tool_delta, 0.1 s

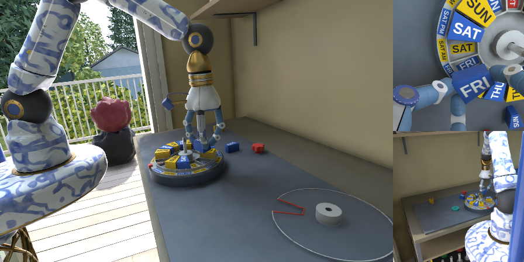R 5 206 575, -1 100 1, 21 -1 98, 33, tips 0 -13 147, 40 24 146, -12 6 147. Base. Camera 318, -3 29 96, 100 10 0

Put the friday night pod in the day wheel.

R499497503501499498485t500503499i488492498m504500499
